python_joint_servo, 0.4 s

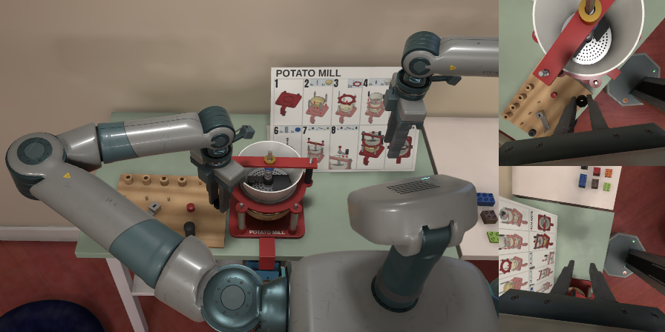R joints 128 28 -111 111 -59 78 -18, 512 -102 269, 0 0 -100, -100 -2 0, 38. L joints 110 62 -106 136 98 -85 30, 428 297 136, 1 0 -100, -66 -75 -1, 26. Torso joints 614. Base. Camera -299 214 1131, 65 1 -76, 3 -100 1
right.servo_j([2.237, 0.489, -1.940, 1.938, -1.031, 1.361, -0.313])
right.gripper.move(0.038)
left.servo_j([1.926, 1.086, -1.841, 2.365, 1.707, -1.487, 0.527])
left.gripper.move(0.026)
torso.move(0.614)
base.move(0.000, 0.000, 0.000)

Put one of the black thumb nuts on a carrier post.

right.servo_j([2.236, 0.490, -1.941, 1.939, -1.032, 1.359, -0.313])
left.servo_j([2.064, 0.882, -1.734, 2.277, 1.945, -1.544, 0.639])
left.gripper.move(0.015)
base.move(0.000, 0.000, 0.001)
